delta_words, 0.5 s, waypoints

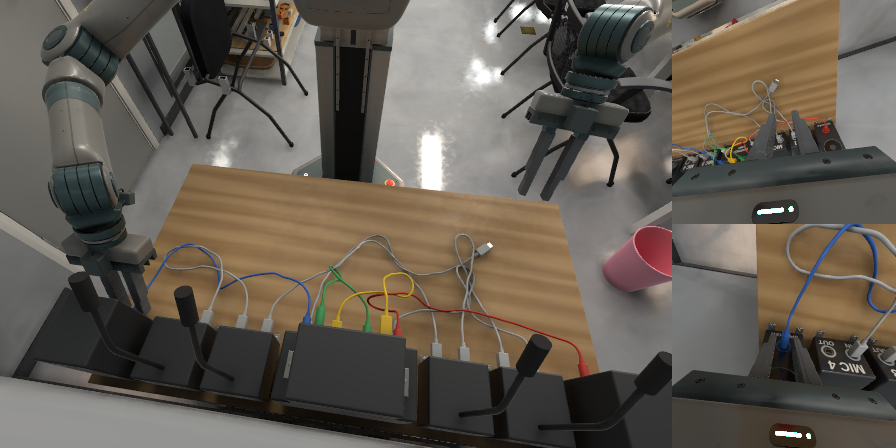R -391 637 203, -6 91 -40, 99 1 -14, 30. L 374 504 384, -14 89 -44, 95 -1 -31, 30. Base. Camera 693, 0 85 52, 100 0 0

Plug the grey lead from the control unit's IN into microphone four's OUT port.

R right 27 up 49 away 50 tipaway 0 close 1 L right 0 B500500500
